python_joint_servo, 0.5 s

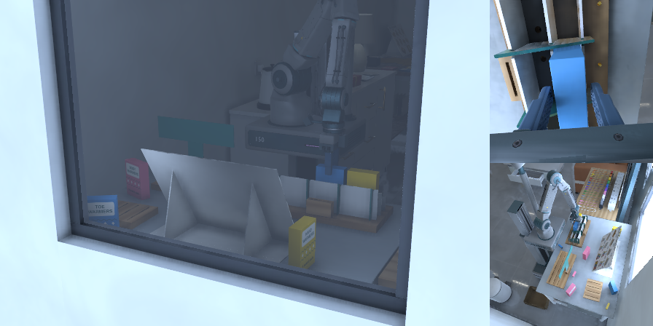R joints -71 31 -26 140 48 18 92, 277 239 922, 0 0 -100, -100 0 0, 45. Torso joints 612. Base. Camera 2051 885 1507, -84 -45 -29, -47 88 -1
arm.servo_j([-1.247, 0.540, -0.460, 2.438, 0.831, 0.313, 1.609])
arm.gripper.move(0.045)
torso.move(0.612)
base.move(0.000, 0.000, 0.000)

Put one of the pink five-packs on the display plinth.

arm.servo_j([-1.312, 0.355, -0.749, 2.470, 0.551, 0.469, 1.663])
